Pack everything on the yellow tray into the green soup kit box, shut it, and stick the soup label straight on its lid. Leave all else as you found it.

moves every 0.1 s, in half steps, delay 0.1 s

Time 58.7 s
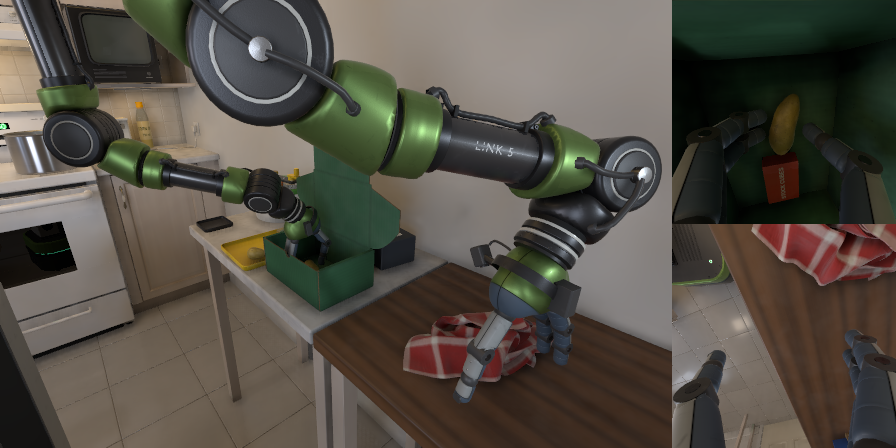C521 R552579330500600500591500542126t500425646i512574647m488574647e487495327 L484604444512599511586484548040t500530646i512473647m488472647e381520419

L496452501500498500500
L491408502499496498500
L476380508496486498500
L459376516490474497500t500504500i500496500m500496500
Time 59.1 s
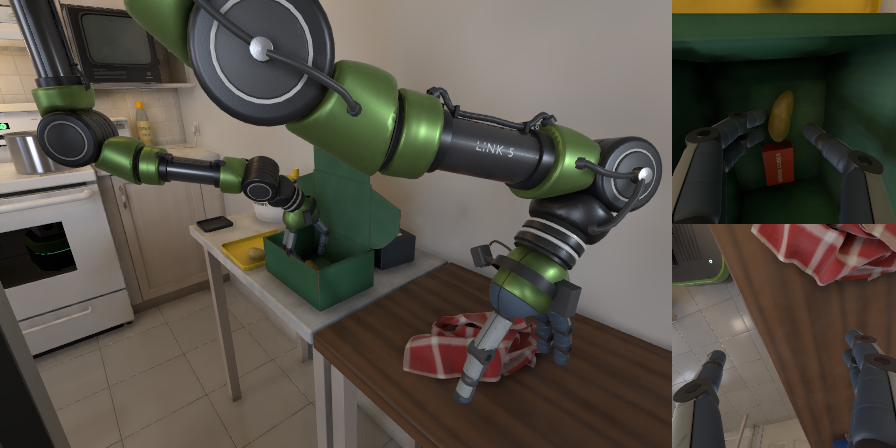C521 R552579330500600500591500542126t500425646i512574647m488574647e487495327 L483595444513599511585484549041t500530646i512472647m488471647e379521419

L454396528488464497500t500509500i500490500m500491500
L454420538485458497500
L455448547486456498500
L458468550486454498500
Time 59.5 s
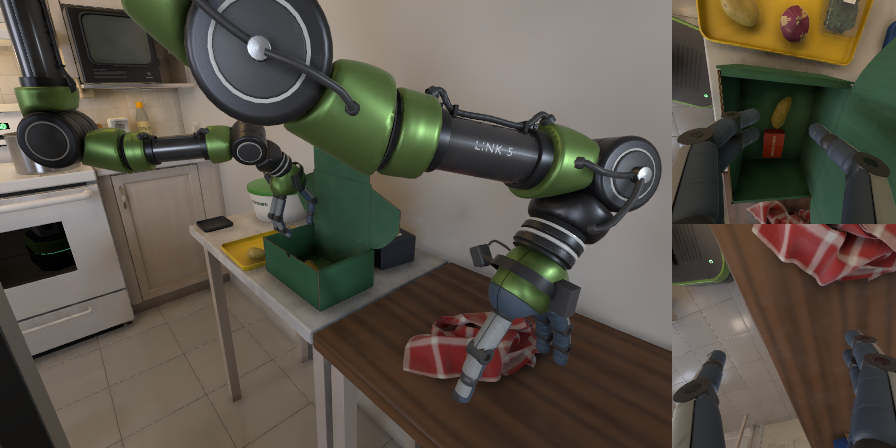C521 R552579330500600500591500542126t500425646i512574647m488574647e487495327 L476578449513599506573486567056t500537646i512464647m488464647e371521418

L459484555486454498500
L460494556484454499500
L460500559484454499500
L461506560484456499500
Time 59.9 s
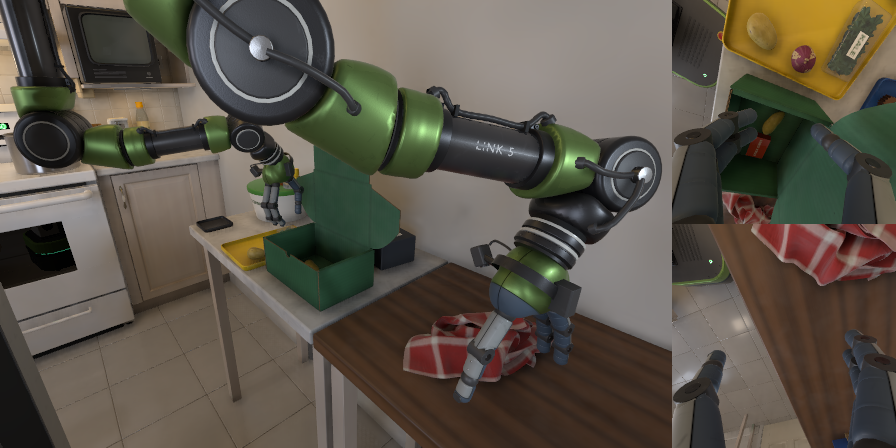C521 R552579330500600500591500542126t500425646i512574647m488574647e487495327 L469575458513599500552493585059t500539646i512462647m488463647e370520417

L462510559486456501500
L465516560486456501500
L470524556487454503500
L475532550487454503500
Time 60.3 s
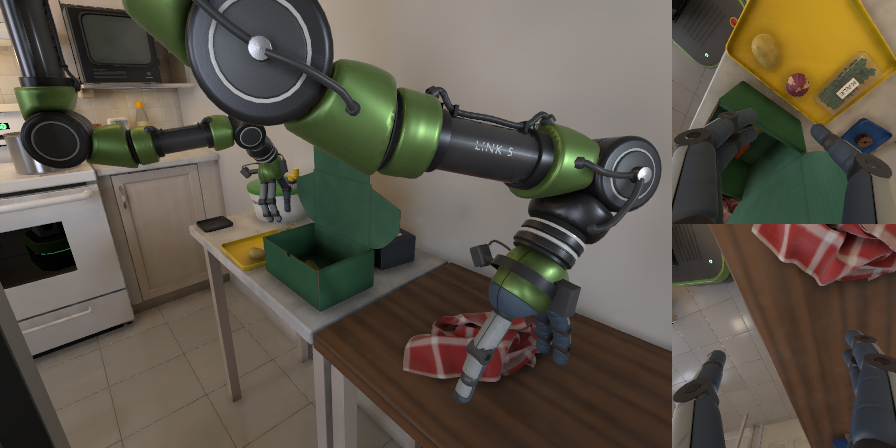C521 R552579330500600500591500542126t500425646i512574647m488574647e487495327 L463577468514599494527502596059t500539646i512462647m488463647e372521417

L487544535487454503500
L496552521488458504500
L500540510492470503500
hold
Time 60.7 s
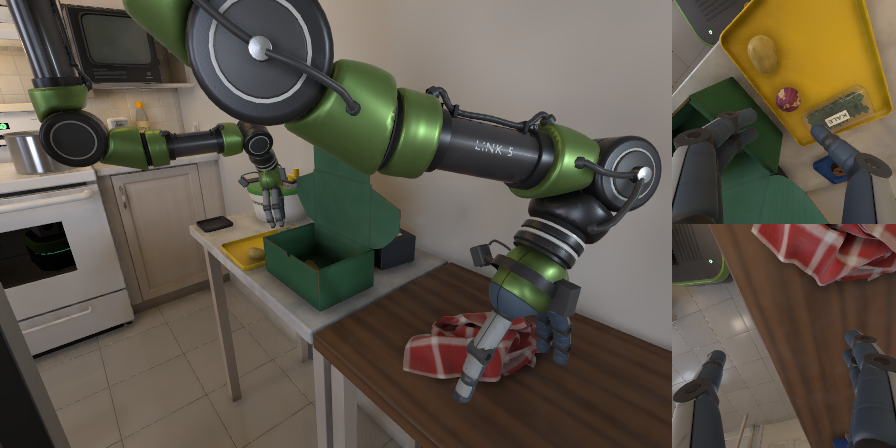C521 R552579330500600500591500542126t500425646i512574647m488574647e487495327 L461585474514599490501510600059t500539646i512462647m488463647e377521419

hold
L499500498
L499498498500500500500
hold
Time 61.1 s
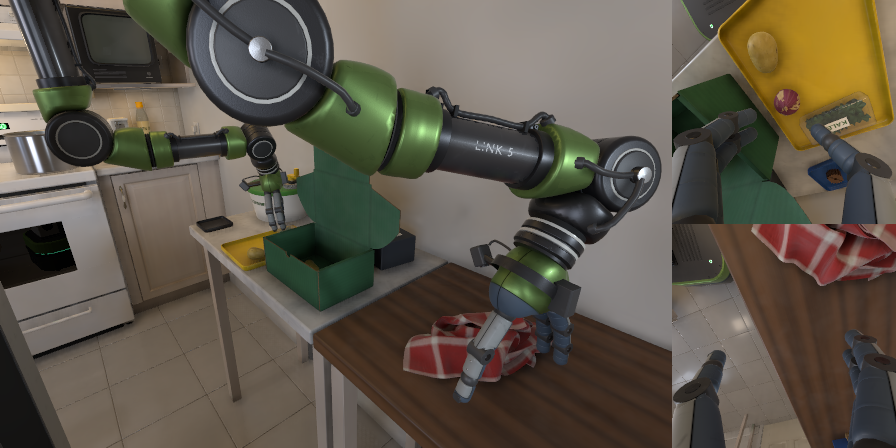C521 R552579330500600500591500542126t500425646i512574647m488574647e487495327 L462586474514599490497510599059t500539646i512462647m488463647e379521420

L497518500t500498500i500502500m500502500
L497552500t500494499i500504500m500505499
L496574498t500498500i500501500m500502500
L496572498i500501500
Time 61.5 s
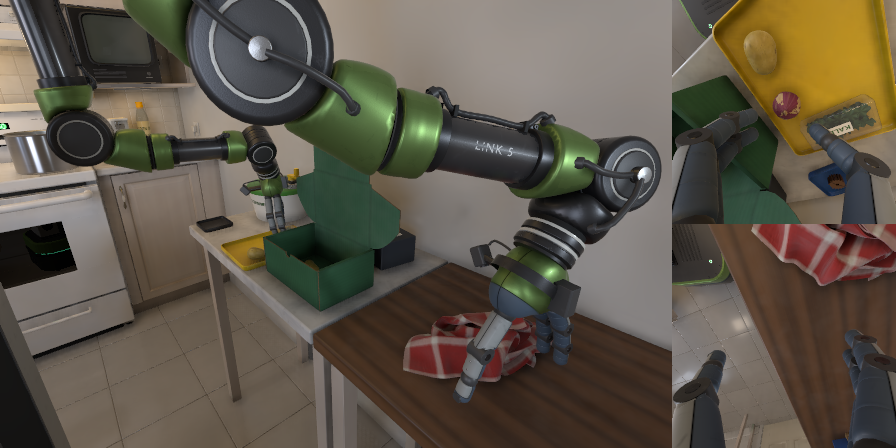C521 R552579330500600500591500542126t500425646i512574647m488574647e487495327 L462591474514599490497510599054t500536645i512464647m488465647e379521421

L497560500
L497550500m500499500
L497538500
L497522500
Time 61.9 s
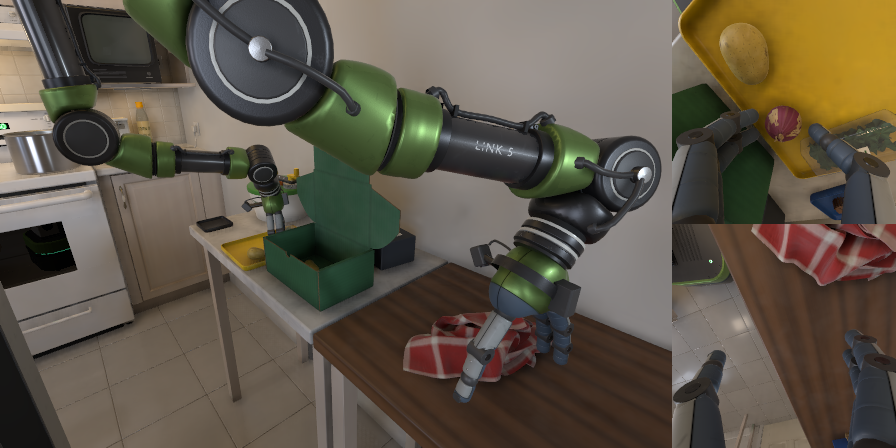C521 R552579330500600500591500542126t500425646i512574647m488574647e487495327 L461602474514599490497510599054t500536646i512464647m488465647e381520422

hold
hold
Lt500495500i500505500m500505500
hold
Lt500495500i500505500m500505500
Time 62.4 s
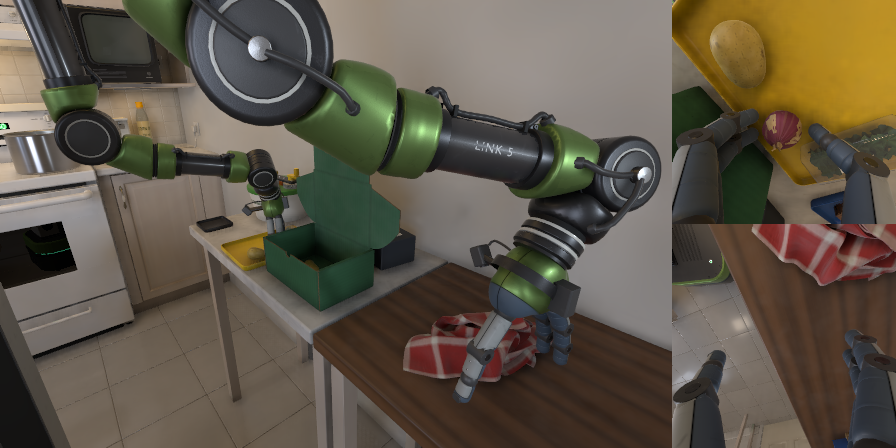C521 R552579330500600500591500542126t500425646i512574647m488574647e487495327 L461604474514599490497510599054t500536646i512465647m488465647e382520422

Lt500495500i500505500m500505500
Lt500495500i500505500m500505500
Lt500495500i500505500m500505500
Lt500495500i500505500m500505500
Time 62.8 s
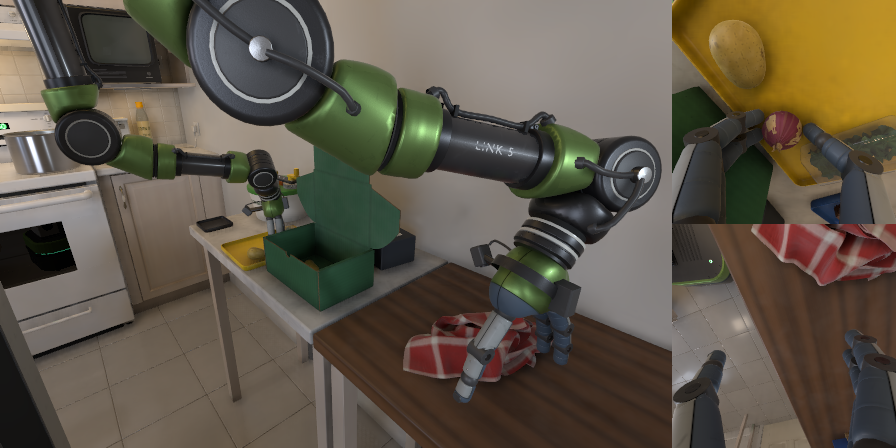C521 R552579330500600500591500542126t500425646i512574647m488574647e487495327 L461604474514599490497510599041t500529646i512471647m488471647e382520422

Lt500495500i500505500m500505500
Lt500499500i500505500m500501500
Lt500497499i500502499m500502499
Lt500493498i500504499m500505499
Lt500489497i500506498m500507498
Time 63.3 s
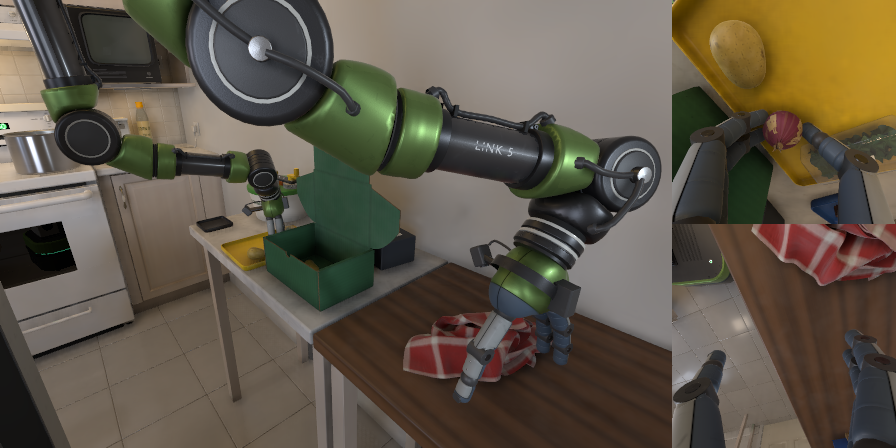C521 R552579330500600500591500542126t500425646i512574647m488574647e487495327 L461604474514599490497510599035t500527646i512475647m488474647e382520422

Lt500490497
Li500507498m500508498
hold
Li500508498
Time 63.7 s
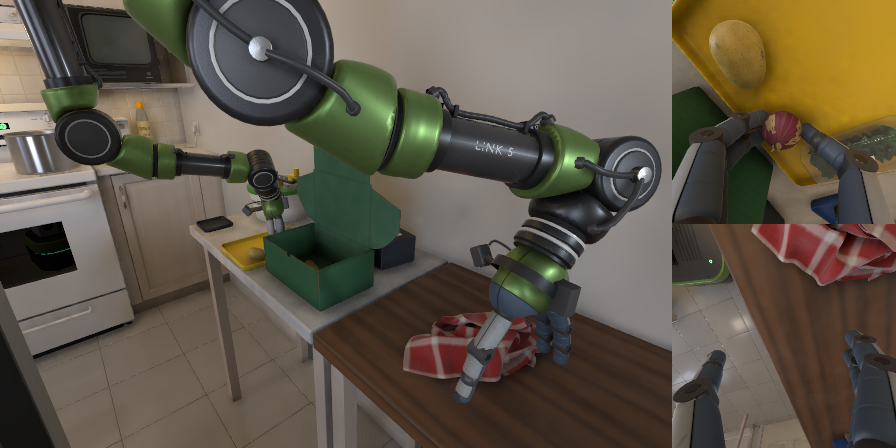C521 R552579330500600500591500542126t500425646i512574647m488574647e487495327 L461604474514599490497510599033t500525645i512475647m488474647e382520422

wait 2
L498462501
L500424500499498498500
L502390499500492497500
L507380492500486497500
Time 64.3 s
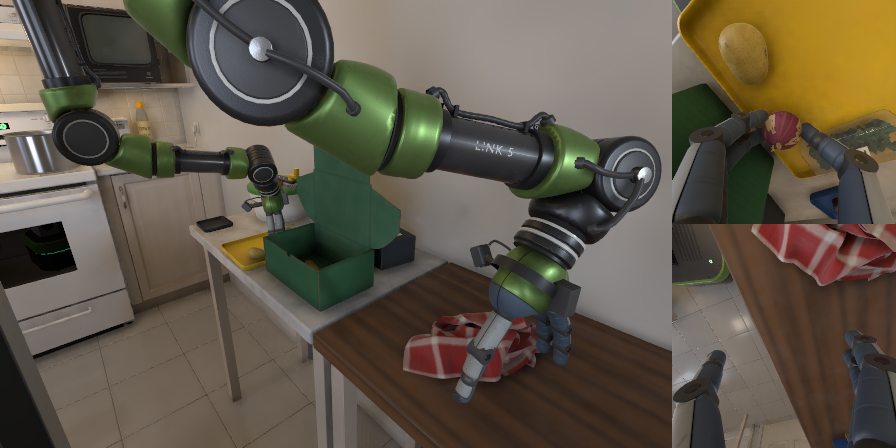C521 R552579330500600500591500542126t500425646i512574647m488574647e487495327 L461599474514599490497510599033t500525645i512475647m488474647e381520421

L523386475502478496500
L543402451502472496500
L565430427502470496500
L576460411502470496500
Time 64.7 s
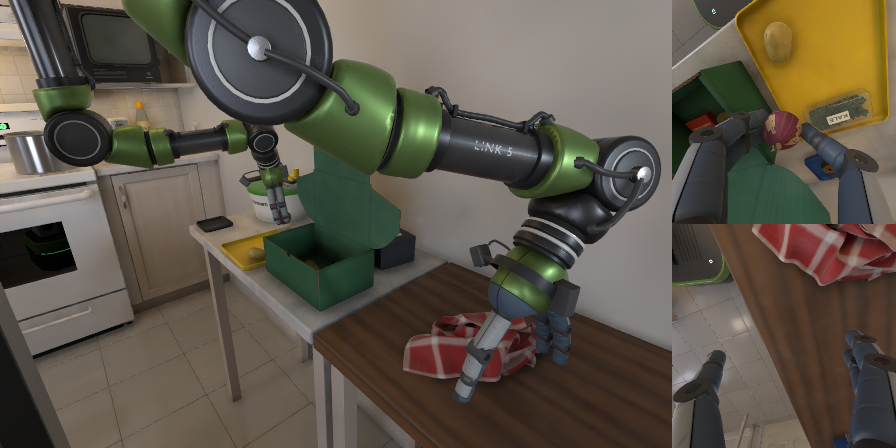C521 R552579330500600500591500542126t500425646i512574647m488574647e487495327 L465579471517598493486509599033t500525645i512475647m488474647e379521420

L581494405504470495500
L579524406504470495500
L577554423502470493500
L570576444501470492500
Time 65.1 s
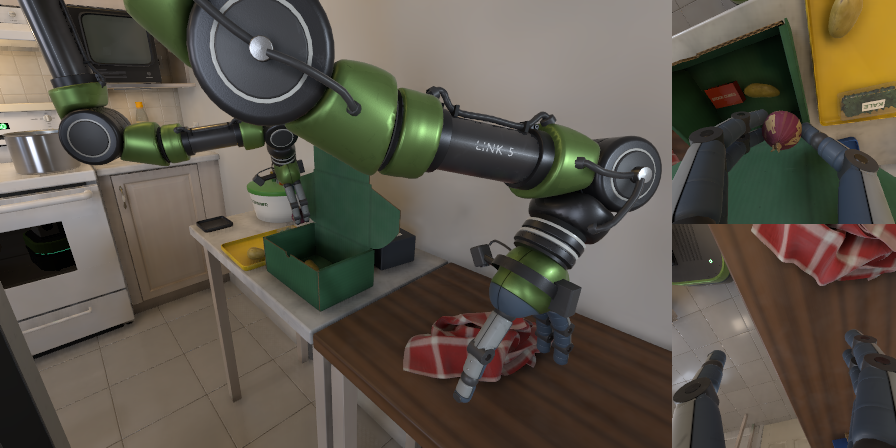C521 R552579330500600500591500542126t500425646i512574647m488574647e487495327 L479576455521598499468508595033t500525645i512475647m488474647e388520421

L559590475498474491500
L546594500500480493500
L529584511
L512572509
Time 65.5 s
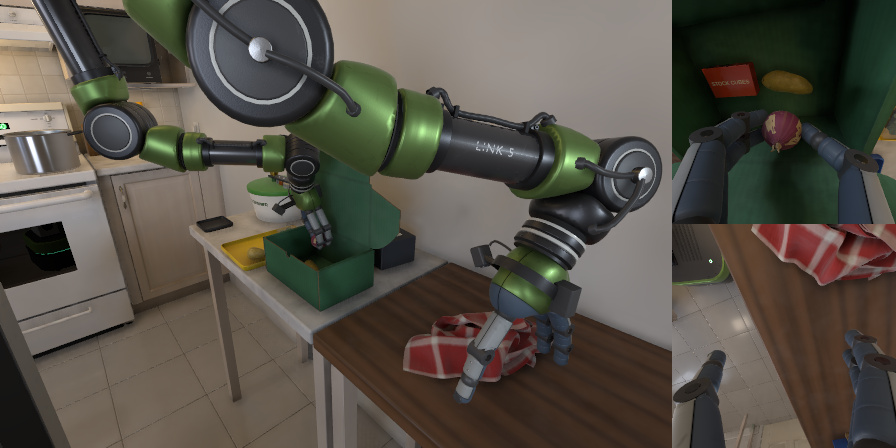C521 R552579330500600500591500542126t500425646i512574647m488574647e487495327 L490591449525597503454509588033t500525645i512475647m488474647e400517422

L500556503499498498500
L496544501
L496524501499500498500
hold
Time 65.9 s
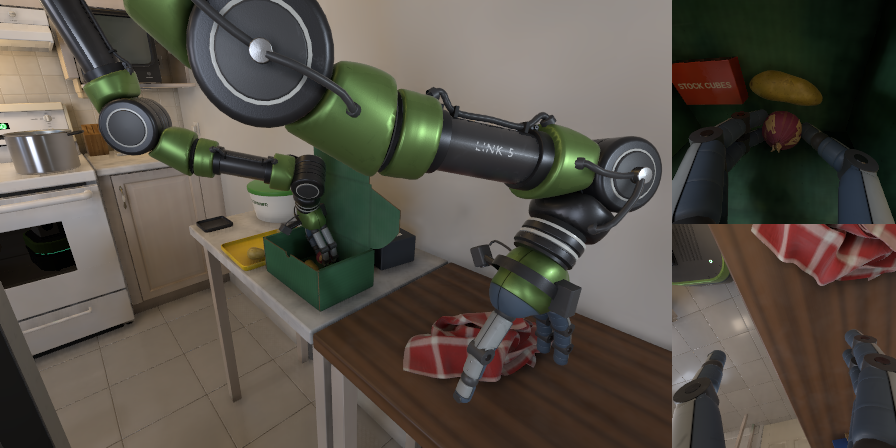C521 R552579330500600500591500542126t500425646i512574647m488574647e487495327 L492602450525597504452509587033t500525645i512475647m488474647e406516422

L498502501
hold
hold
L497498500
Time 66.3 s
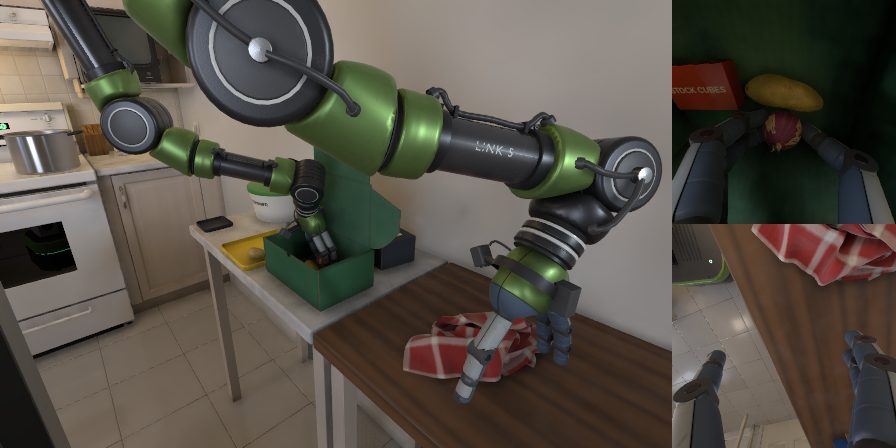C521 R552579330500600500591500542126t500425646i512574647m488574647e487495327 L492604450526597503452510587033t500525645i512475647m488474647e406516423

Lt500496499i500504499m500504499
Lt500501500i500501500m500501500
Lt500501500i500498500m500498500
Lt500502500i500497500m500497500
Lt500503500i500496500m500496500
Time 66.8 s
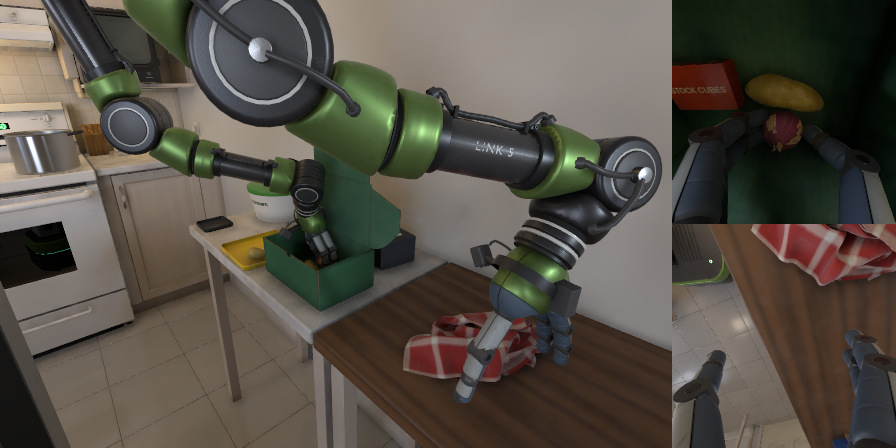C521 R552579330500600500591500542126t500425646i512574647m488574647e487495327 L492604450526597503452510587036t500527645i512474647m488473647e406516422

Lt500507500i500493500m500493500
Li500495500m500496500
hold
hold
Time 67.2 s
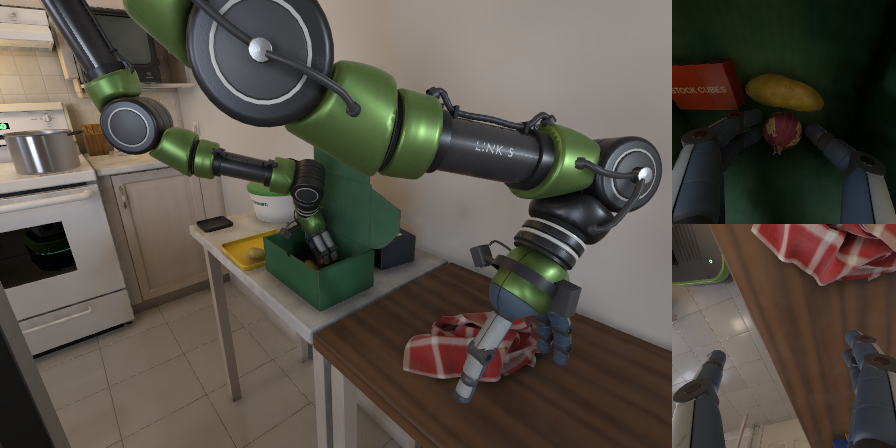C521 R552579330500600500591500542126t500425646i512574647m488574647e487495327 L492604450526597503452510587048t500533645i512468647m488467647e406516422

Lt500501500
L497476500500498500500
L494432499499496498500
L488404497499488496500
L477400493497474492500
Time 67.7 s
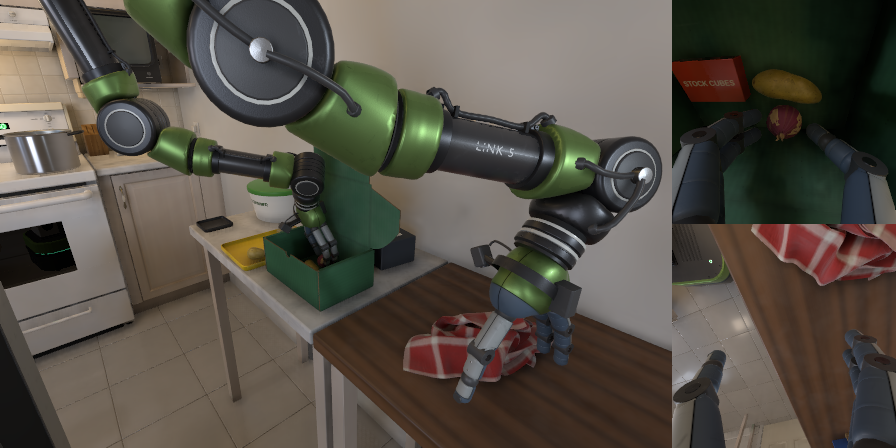C521 R552579330500600500591500542126t500425646i512574647m488574647e487495327 L492597450526597503451510587049t500534645i512467647m488467647e404516422

L469414489495464491500
L467428490494458489500
L466440498493458488500
L466448506492456486500
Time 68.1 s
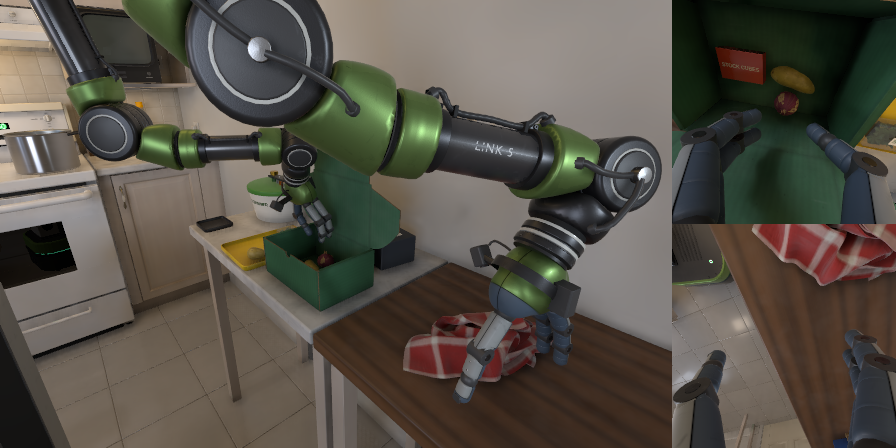C521 R552579330500600500591500542126t500425646i512574647m488574647e487495327 L487583448531595507435515575049t500534645i512467647m488467647e397518421

L464454512492456486500t500505500i500495500m500495500
L461462518492458486500
L460470523489458486500m500495500
L458480527489458486500
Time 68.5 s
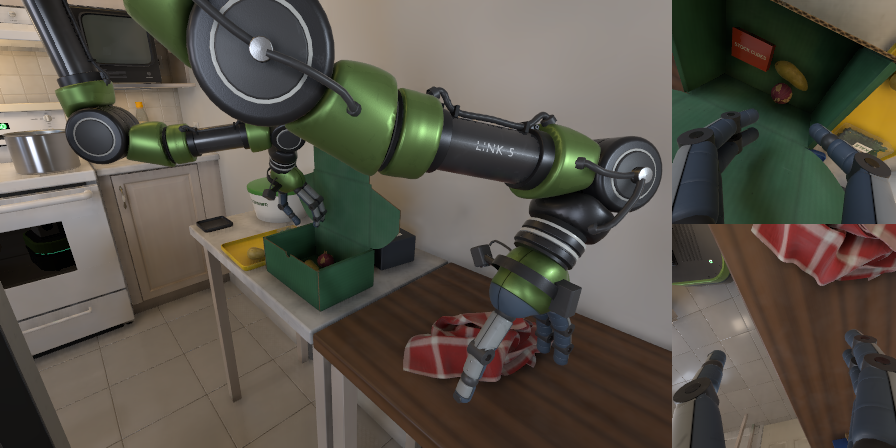C521 R552579330500600500591500542126t500425646i512574647m488574647e487495327 L482575450536593511420525555057t500538645i512464647m488464647e390519421

L458486530486458485500t500501500
L456494531487458487500i500499500
L456500531487458487500
L458506527486458488500
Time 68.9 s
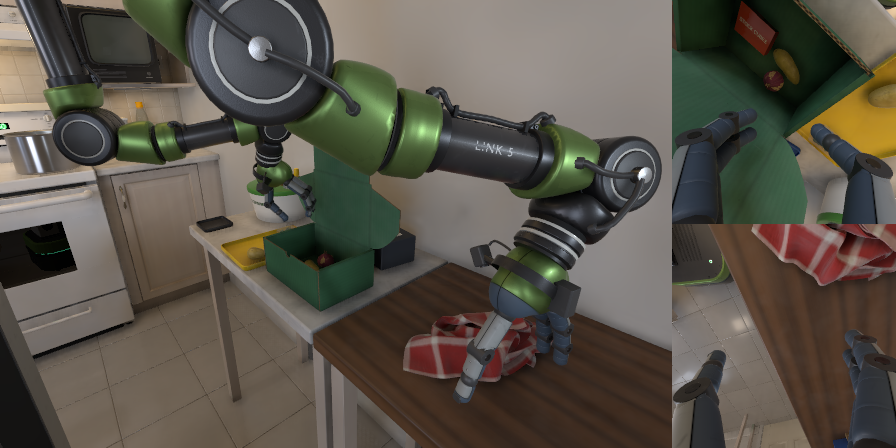C521 R552579330500600500591500542126t500425646i512574647m488574647e487495327 L475573455541590514412535531059t500539645i512463647m488462647e384520421

L460510526485460487500
L461514522483460488500
L465516520483460491500
L467518516481458492500
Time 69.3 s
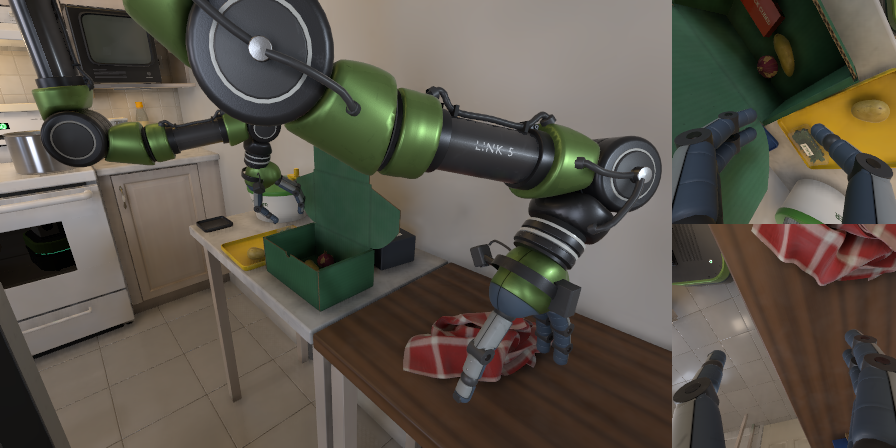C521 R552579330500600500591500542126t500425646i512574647m488574647e487495327 L468575460544588516410544506059t500539645i512462647m488462647e379521420

L470518513482458493500
L470520510482458493500
L473520508481460495500
L472520506481460495500
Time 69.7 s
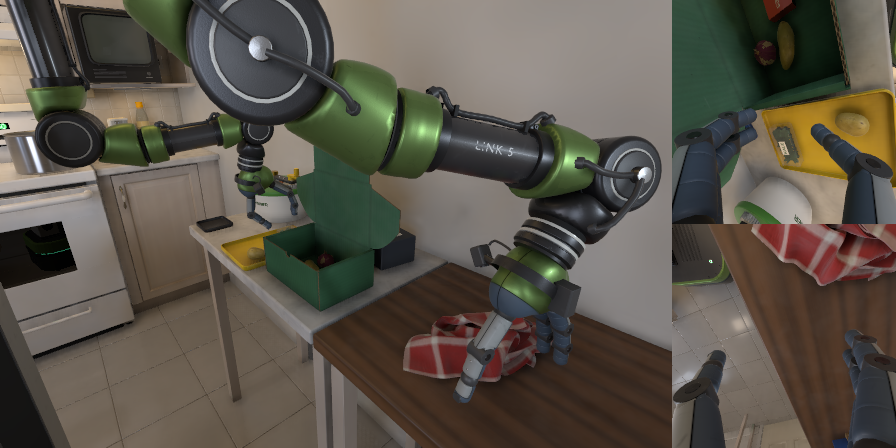C521 R552579330500600500591500542126t500425646i512574647m488574647e487495327 L463578462543588517414546479059t500539645i512462647m488462647e376521419

L474518505481460495500
L475518504480458497500
L478518504480458497500
L480518503480460500500
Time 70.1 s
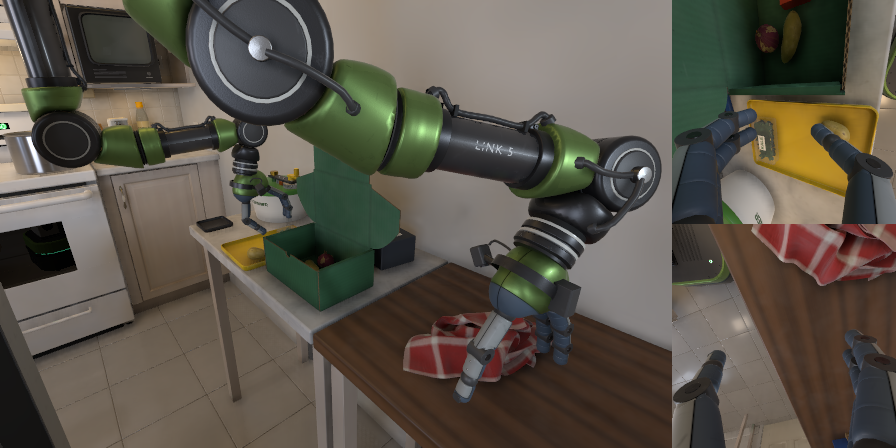C521 R552579330500600500591500542126t500425646i512574647m488574647e487495327 L459582463541589517424544453059t500539645i512462647m488462647e375521418

L478518501480460500500
L480516500480460500500
L480514500480458500500
L480514500481458502500
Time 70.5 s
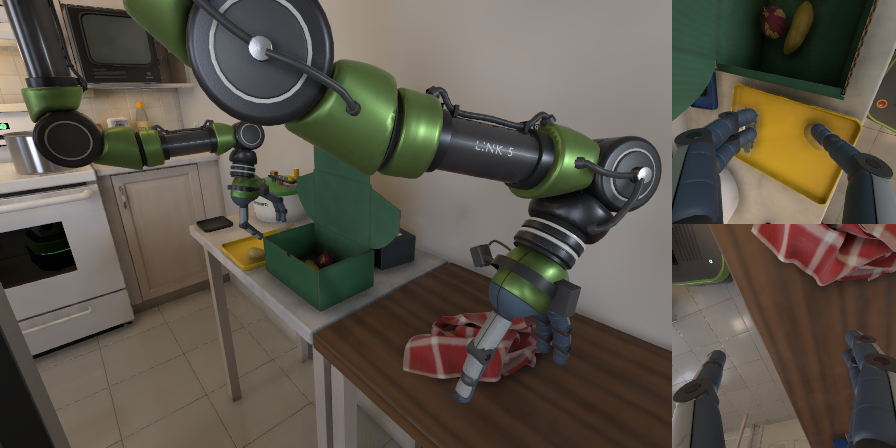C521 R552579330500600500591500542126t500425646i512574647m488574647e487495327 L456585463537591516438537431059t500539645i512462647m488462647e375521418

L480512497481460505500
L482512499481460505500
L482508499481460505500
L483508501481458505500
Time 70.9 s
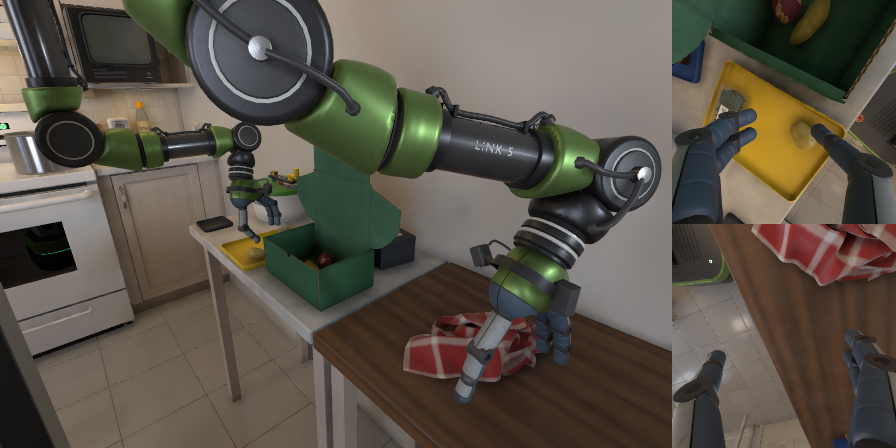C521 R552579330500600500591500542126t500425646i512574647m488574647e487495327 L453587463531594514456527414059t500539645i512462647m488462647e375521418

L483504501482458506500
L481502502482458509500
L481498502482460509500
L480498503482460509500
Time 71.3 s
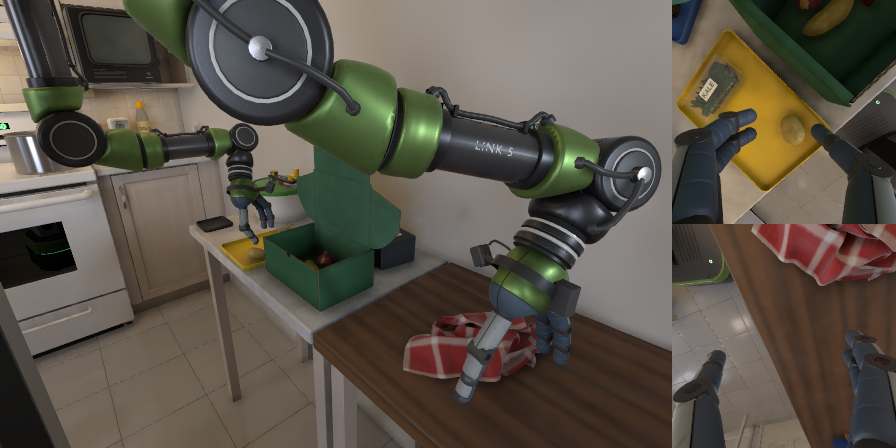C521 R552579330500600500591500542126t500425646i512574647m488574647e487495327 L450588463524597510478516404059t500539645i512462647m488462647e375521418

L481496505483460511500
L481494505481460512500
L484492502486468511500
L488494501490480507500
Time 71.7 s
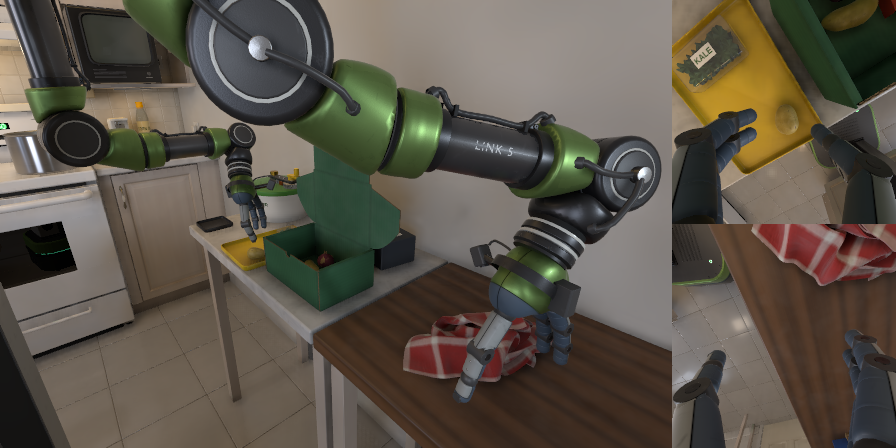C521 R552579330500600500591500542126t500425646i512574647m488574647e487495327 L447588464516599505501504400059t500539645i512462647m488462647e376521419

hold
hold
hold
L495534496499502498500m500501500
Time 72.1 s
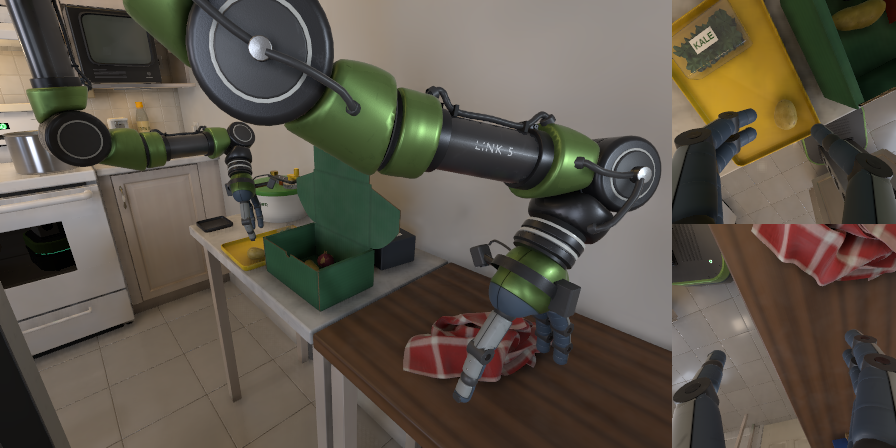C521 R552579330500600500591500542126t500425646i512574647m488574647e487495327 L446587464513599503507502400059t500539645i512462647m488462647e376521419

L492566496t500496500i500503500m500503500
L492578496497504500500t500497500
L495568496499502498500t500496500
L496554498t500499500i500501500m500501500
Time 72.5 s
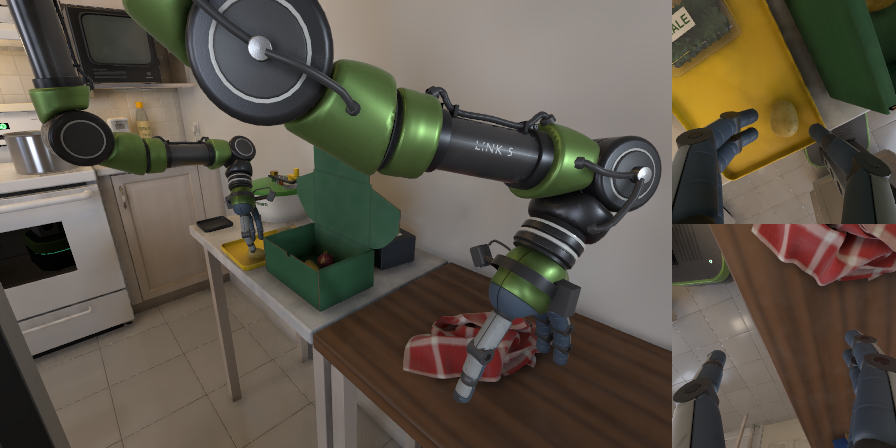C521 R552579330500600500591500542126t500425646i512574647m488574647e487495327 L445597463513599501506501400055t500536645i512464647m488464647e377521420

L496546498
L497530500t500501500
hold
hold
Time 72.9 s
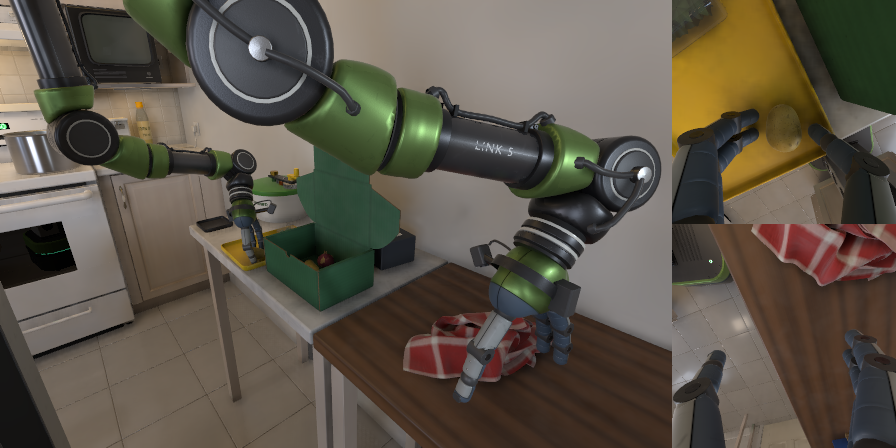C521 R552579330500600500591500542126t500425646i512574647m488574647e487495327 L445605463514599501506501400054t500536645i512465647m488465647e379521421

Lt500496500i500504500m500504500
Lt500495500i500505500m500505500
Lt500495500i500505500
Lt500495500i500505500m500505500
Lt500495500i500505500m500505500
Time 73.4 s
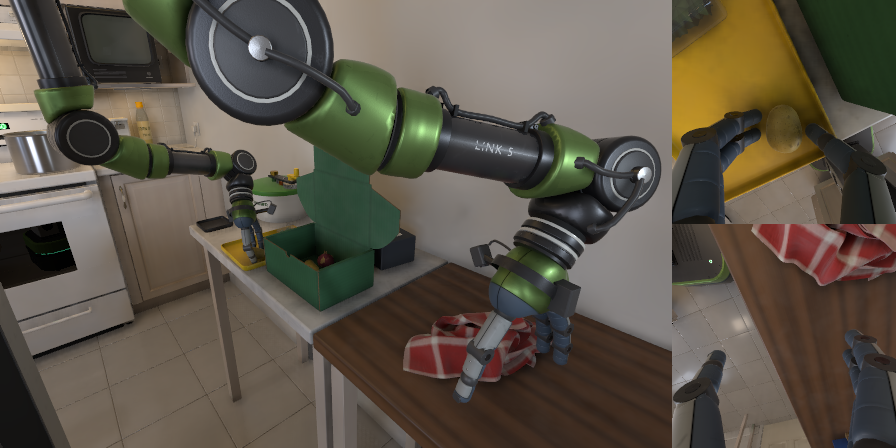C521 R552579330500600500591500542126t500425646i512574647m488574647e487495327 L445605463514599502506501400047t500532645i512468647m488468647e379521421

Lt500495500i500505500m500505500
Lt500495500i500505500m500505500
Lt500495500i500505500m500505500
Lt500498500i500506500m500505500
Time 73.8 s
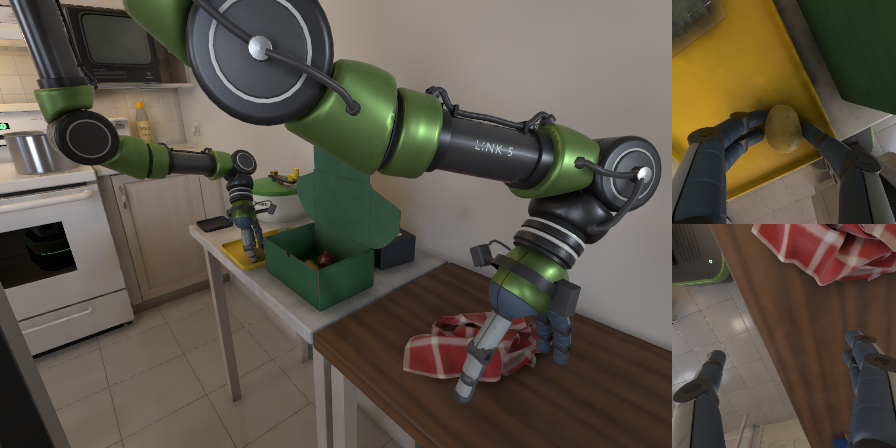C521 R552579330500600500591500542126t500425646i512574647m488574647e487495327 L445605463514599502506501400037t500527645i512474647m488472647e379521421

Lt500501500i500501500m500505500
Lm500505500
Lt500501500m500505500
Lm500505500
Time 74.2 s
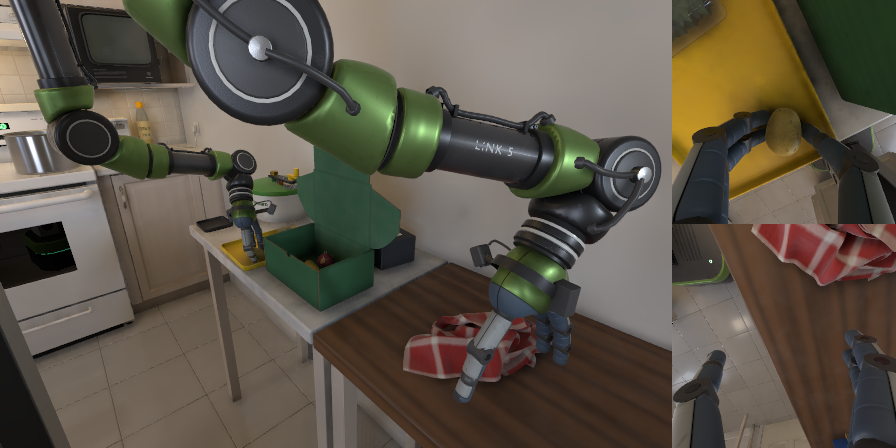C521 R552579330500600500591500542126t500425646i512574647m488574647e487495327 L445605463514599502506501400033t500526646i512476647m488475647e379521421

Lt500497499i500503499m500501499
Lt500494499i500506499m500503499
Lt500490497i500508498m500506498
Lm500507498
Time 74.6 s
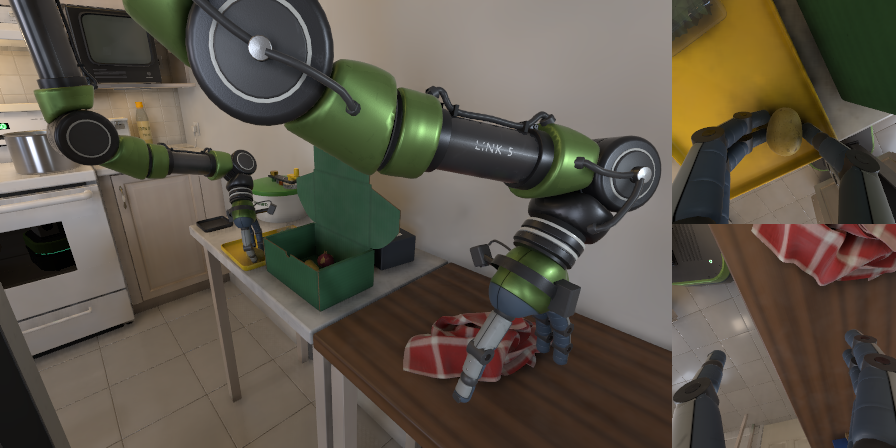C521 R552579330500600500591500542126t500425646i512574647m488574647e487495327 L445605463514599502506501400032t500526645i512477647m488476646e379521421

Li500507498m500508498
hold
hold
L497464500
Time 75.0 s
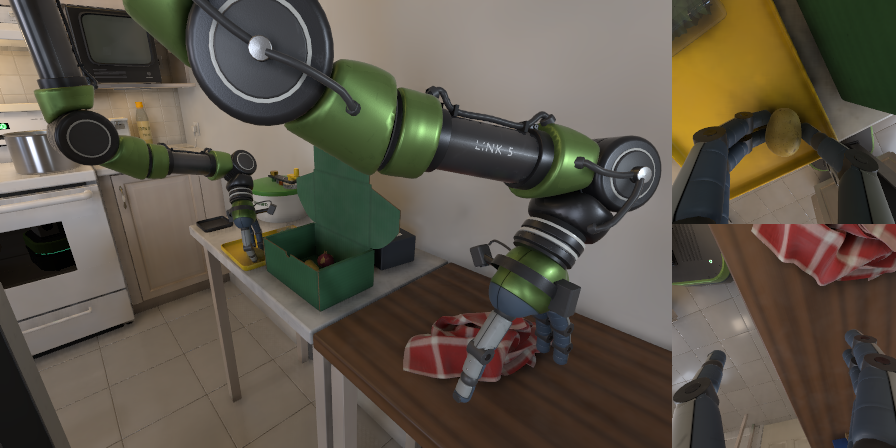C521 R552579330500600500591500542126t500425646i512574647m488574647e487495327 L445605463514599502506501400029t500524645i512478646m488477646e379521421

L500428500
L509398498498490501500
L518390494497480502500
L532396486498470504500
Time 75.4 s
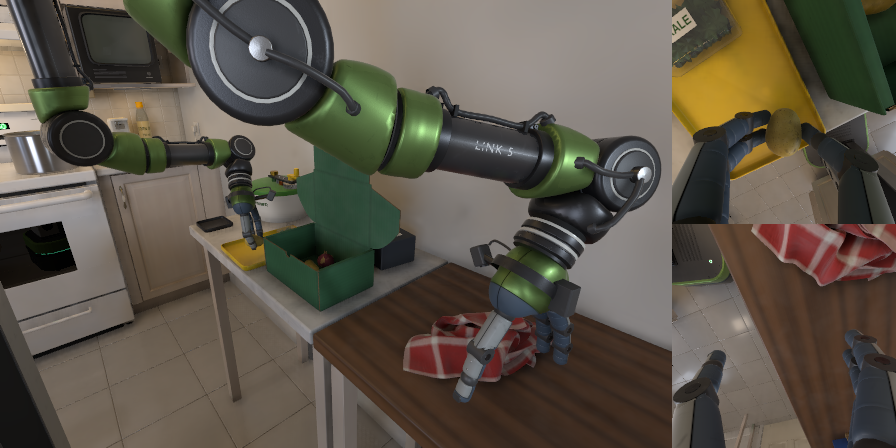C521 R552579330500600500591500542126t500425646i512574647m488574647e487495327 L446593463514599502509500400029t500524645i512478646m488477646e377521420

L543406477498462504500
L557426466499458506500
L569446455501456504500
L577468443501456504500
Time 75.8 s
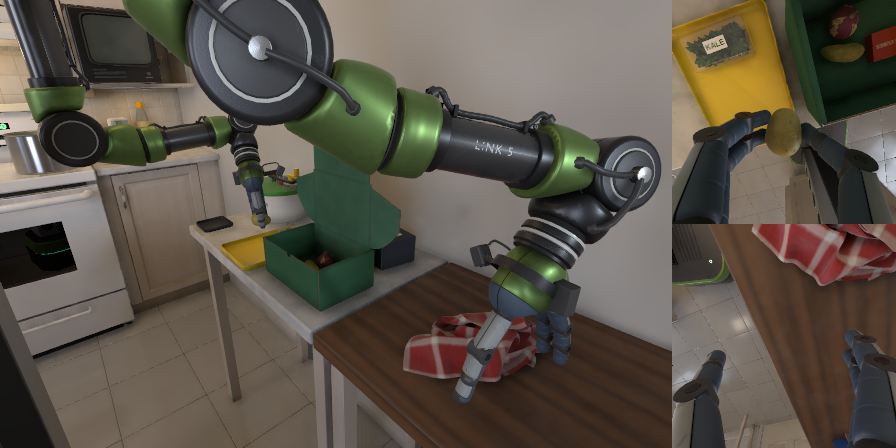C521 R552579330500600500591500542126t500425646i512574647m488574647e487495327 L453578459510599504530501405029t500524645i512478646m488477646e376521418

L580486436502456503500
L580504433502458503500
L574524435501458504500
L559556442499460506500
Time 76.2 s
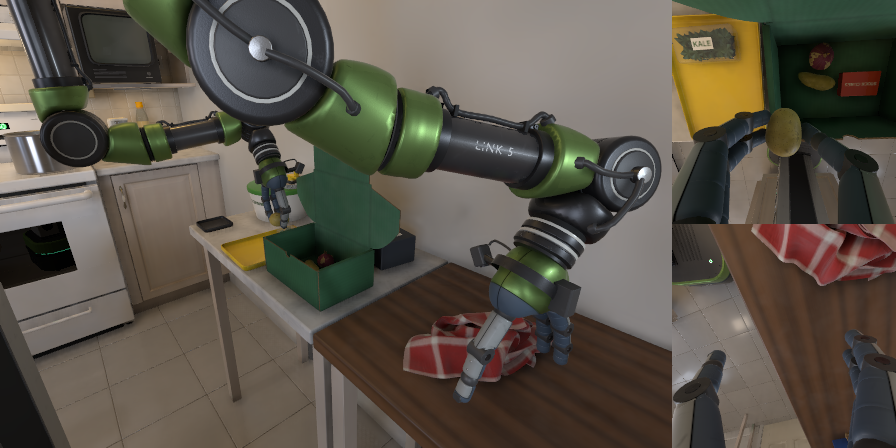C521 R552579330500600500591500542126t500425646i512574647m488574647e487495327 L467576448505600508553504416029t500524645i512478646m488477646e377521419

L542584453498464507500
L524600466496472508500
L511602479498482507500
L503588490498490504500
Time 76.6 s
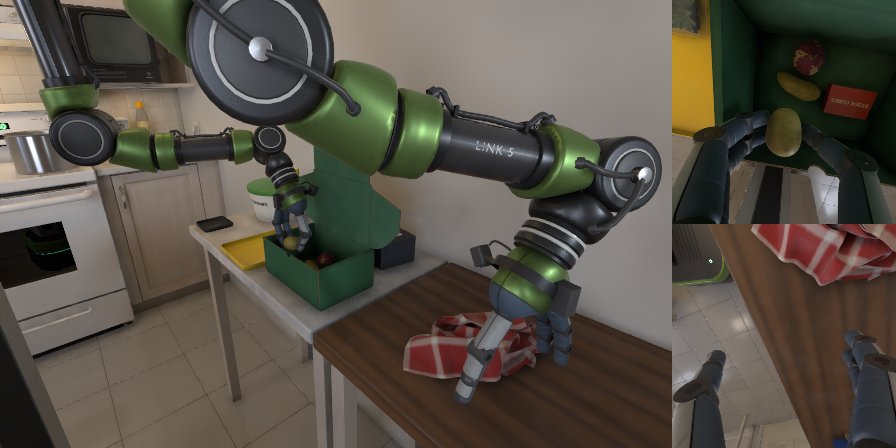C521 R552579330500600500591500542126t500425646i512574647m488574647e487495327 L475590440499600507569506428029t500524645i512478646m488477646e382520421

L498574497
L497554500
L496542501
L496526501
